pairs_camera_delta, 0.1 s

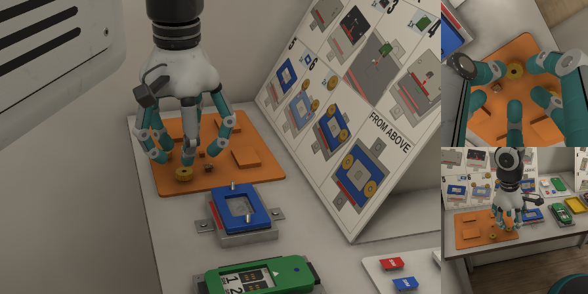R -52 -1 742, 1 87 49, -29 -47 84, 37, tips 0 -26 147, 31 -10 147, 16 21 147, -15 22 147, -39 -12 147. Camera 427, -1 -87 -50

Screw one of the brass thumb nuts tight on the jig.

position x=+0 y=+0 z=-1 rotation rx=+0.1 ry=+0.2 rz=+0.1 grip=+1 index index_x=-5 index_y=+1 index_z=+0 middle middle_x=+0 middle_y=+0 middle_z=+0 ring ring_x=+0 ring_y=+0 ring_z=+0 little little_x=+11 little_y=+3 little_z=+0
